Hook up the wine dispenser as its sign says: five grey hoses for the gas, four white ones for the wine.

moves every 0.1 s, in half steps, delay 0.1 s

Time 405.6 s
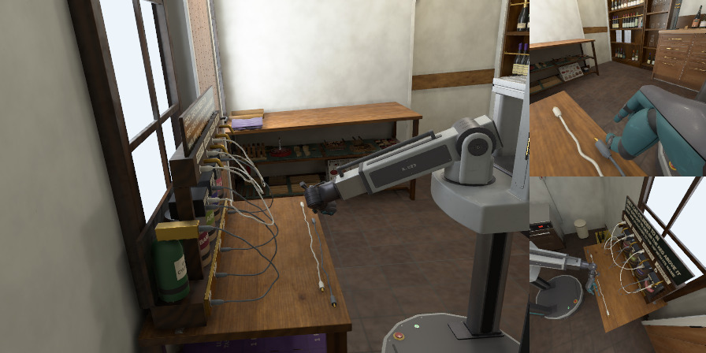C520 R543683627473576559589496546008t515528621i515567623m506537587r492531579l482532571e555637577

B502516500
hold
hold
hold
hold
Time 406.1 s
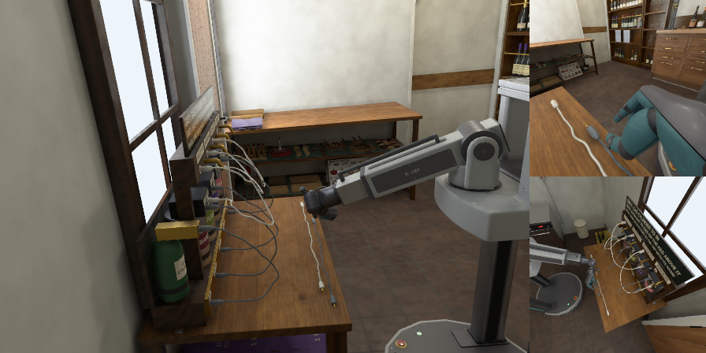C520 R542683619473577558589497546008t515528621i515567623m506537587r492531579l482532571e554638569

R495508512
R490520528
R485530540
R481534546
R483538541
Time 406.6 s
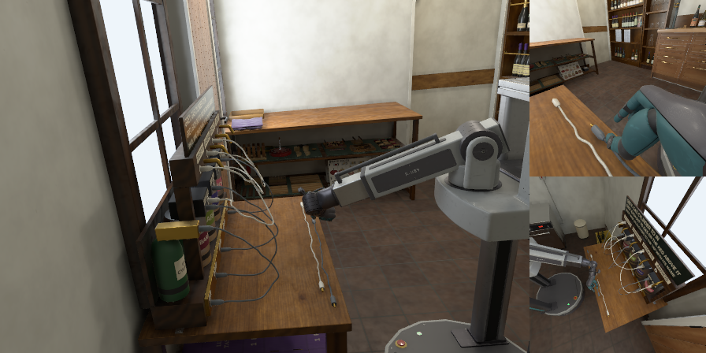C520 R540687624473577558589497546008t515528621i515567623m506537587r492531579l482532571e552641573

R487538530
R492536518
R495528507500502500500
R497516503
hold
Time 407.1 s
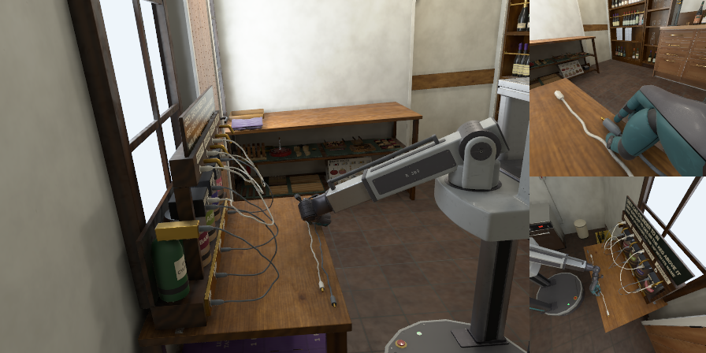C520 R537697632473576559589496545008t516529621i515567623m506537587r492531579l482532571e548650580

Rt498499501
Rt497499501
hold
R498502501t495498501
Rt496499501i500498500
Rt498503500i501495499
Rt498504500i501495499
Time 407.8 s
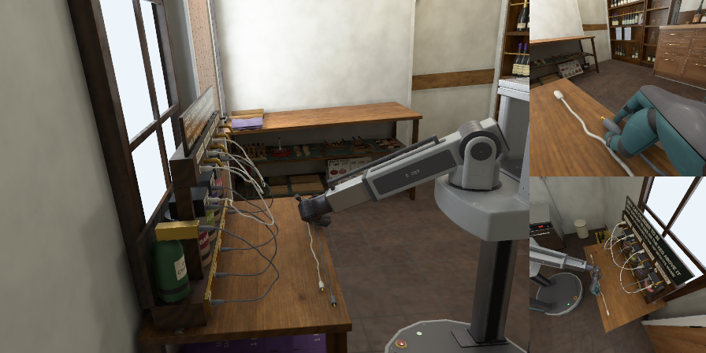C520 R537697632473576559589497545006t517530622i515566623m506537587r492531579l482532571e548650580

R498506501
R498508501t498504500i500502500
Rt498505498i500499500m500499499r500500498l501500499
Rt498511496i501491498m500498496r500499496l501500497
Rt498516493i502483495l502499496
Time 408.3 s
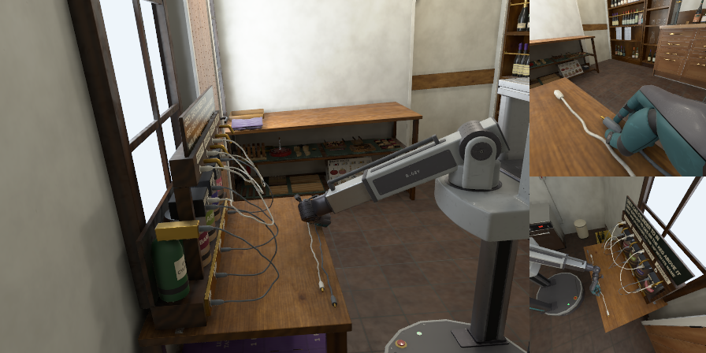C520 R537697632473576559589497545002t519533621i516564622m506536587r492531578l482532570e548650580

Rt498514494m500498496r500499496l502499496
Rm500498496r500499496l502499496
Rt498513495m500498496r500499496l501499496
R499502498m500499496r500499496l501499496
R499484498m500499496r500499496l501499496
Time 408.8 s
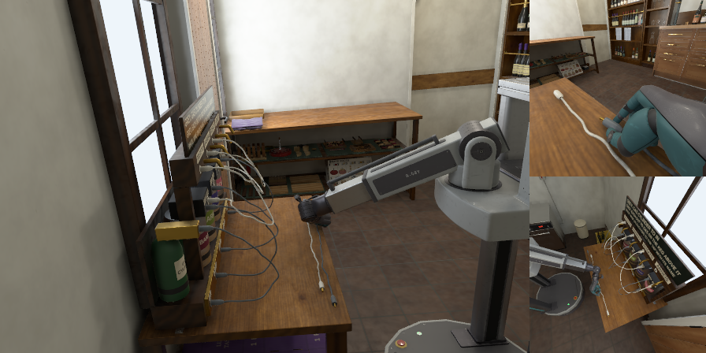C520 R537697632473576559589497545000t518535620i516562622m506533580r492530572l483530563e548650580

R497462500500498500500m500499496r500499496l501500497
R492446499500492500500t500507498i501491498m500499496r500499496
R485442498502484499500t501502500i500496500m500499496r500499496l500501498
R475458495503474500500t502504499i501495499m500499496r500499496
R468480494504466502500t502506498i501493498m500500496r500500496l500501499
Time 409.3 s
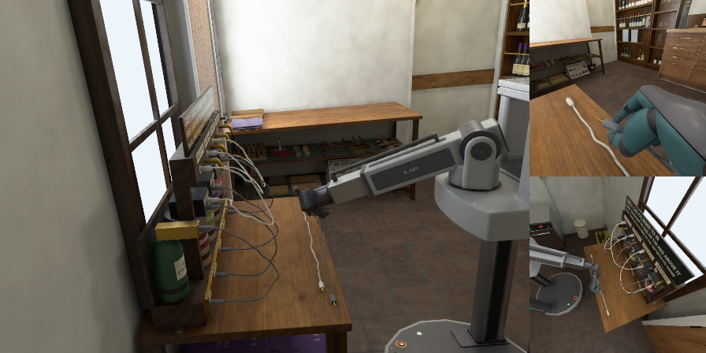C520 R535685631468576556585496553000t515534621i516562622m507532574r492528568l484530559e549641579

R465490493504464502500t502509497i501491498l500501499
R465492493503464500500t502511496i502489497m500500497
R464492495501464502500t502513495i502487496m500500498r499500497
R459494493501464502500t502514495i502485496
R454496493500462503500
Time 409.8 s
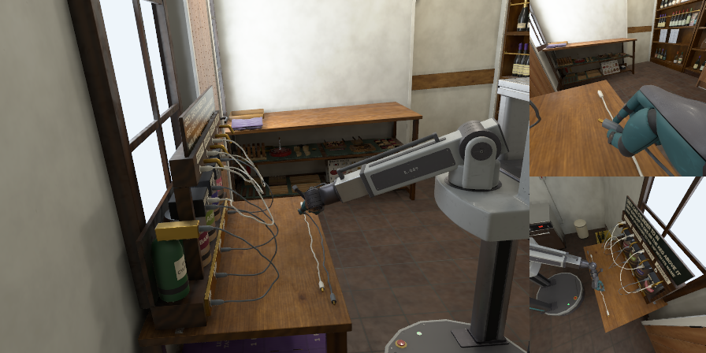C520 R524682629450575544562496578000t516535621i516561622m507532570r492528565l483531557e555638576

R447498491498462504500t503515495r500501498
R440500489497464503500t503518494i503482494
R433504487496464501500t503519494i503481494
R424506486494464500500
R417508484492464499500
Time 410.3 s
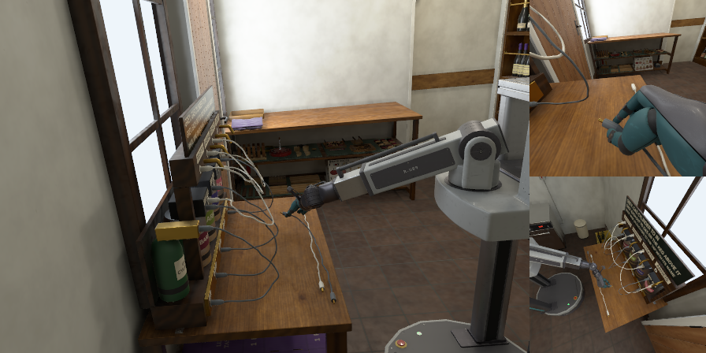C520 R507682625437575522532499595000t516536622i516561622m507532570r492529564l483531557e555638578

R410512483490464498500
R405516482490464498500
R401518481489464496500
R401516481489466496500
R405514482492470497500
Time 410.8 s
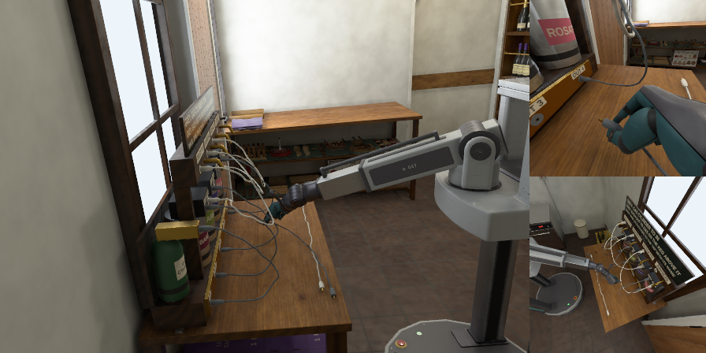C520 R482686618437577494499507600000t516536622i516562622m507532570r492529564l483531557e540638585

R412512484493474495500
R423508491495482497500
R435504496496490498500
R445502498
R456500498t503515494i503483495
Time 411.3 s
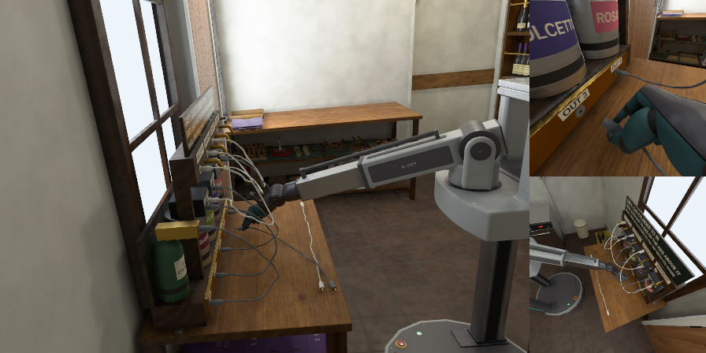C520 R461689615441578480482512598000t516536622i516562622m507532570r492529564l483531557e522640590

R476500500t502509497i501489497l501500500
Rt502507498i501491498
hold
Rl501500501
Rt501509497
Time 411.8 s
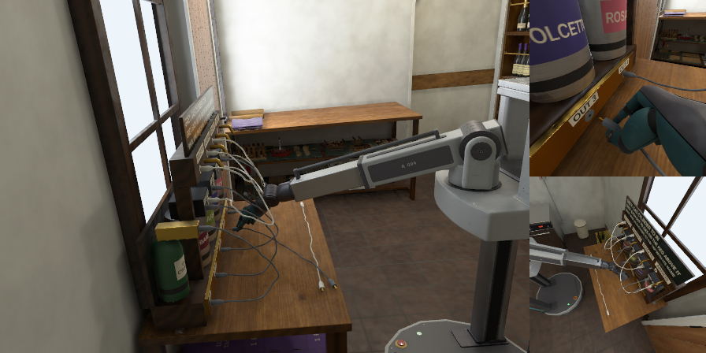C520 R456689614441578480482512598000t517535622i516561622m507532570r492529564l483531556e516640590

R492500499500494503500
R486500499500488503500
R484500500500488503500
R484498500500490503500
R490498501500494503500
